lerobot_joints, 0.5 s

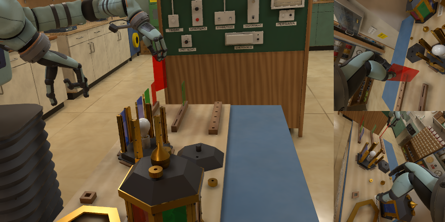R joints 145 92 -146 130 -92 34 -173, 409 -249 289, 0 0 -100, 80 60 0, 40, tips 13 3 104, 13 75 105, 5 37 62. L joints 87 55 -68 95 90 -68 37, 582 108 292, 18 13 -98, -73 68 -5, 0, tips 13 -34 104, 17 -44 105, 4 -44 105. Torso joints 289. Base. Camera 665 -912 491, -6 93 -35, 100 4 -8
{"right_j1.pos": 145.4, "right_j2.pos": 92.4, "right_j3.pos": -146.2, "right_j4.pos": 129.6, "right_j5.pos": -91.9, "right_j6.pos": 33.6, "right_j7.pos": -172.6, "right_grip.pos": 50, "right_thumb_x.pos": 12.6, "right_thumb_y.pos": 3.2, "right_thumb_z.pos": 104.3, "right_index_x.pos": 13.0, "right_index_y.pos": 75.3, "right_index_z.pos": 105.3, "right_middle_x.pos": 5.2, "right_middle_y.pos": 36.7, "right_middle_z.pos": 62.0, "left_j1.pos": 86.9, "left_j2.pos": 54.6, "left_j3.pos": -68.4, "left_j4.pos": 95.2, "left_j5.pos": 89.7, "left_j6.pos": -68.3, "left_j7.pos": 37.2, "left_grip.pos": 0, "left_thumb_x.pos": 12.6, "left_thumb_y.pos": -33.5, "left_thumb_z.pos": 104.5, "left_index_x.pos": 16.5, "left_index_y.pos": -44.2, "left_index_z.pos": 105.0, "left_middle_x.pos": 3.9, "left_middle_y.pos": -44.1, "left_middle_z.pos": 105.5, "t1.pos": 288.7, "forward.pos": 0.0, "left.pos": 0.0, "turn_left.pos": 0.0}

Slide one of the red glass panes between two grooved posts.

{"right_j1.pos": 145.4, "right_j2.pos": 92.4, "right_j3.pos": -146.2, "right_j4.pos": 129.6, "right_j5.pos": -91.9, "right_j6.pos": 33.6, "right_j7.pos": -172.6, "right_grip.pos": 50, "right_thumb_x.pos": 12.5, "right_thumb_y.pos": 3.1, "right_thumb_z.pos": 105.0, "right_index_x.pos": 13.0, "right_index_y.pos": 75.1, "right_index_z.pos": 105.3, "right_middle_x.pos": 5.2, "right_middle_y.pos": 36.7, "right_middle_z.pos": 62.1, "left_j1.pos": 87.1, "left_j2.pos": 52.5, "left_j3.pos": -63.4, "left_j4.pos": 93.6, "left_j5.pos": 103.7, "left_j6.pos": -67.5, "left_j7.pos": 13.5, "left_grip.pos": 0, "left_thumb_x.pos": 13.8, "left_thumb_y.pos": -46.6, "left_thumb_z.pos": 98.7, "left_index_x.pos": 16.6, "left_index_y.pos": -36.0, "left_index_z.pos": 101.4, "left_middle_x.pos": 4.1, "left_middle_y.pos": -39.0, "left_middle_z.pos": 102.9, "t1.pos": 288.7, "forward.pos": 0.0, "left.pos": 0.0, "turn_left.pos": 0.0}
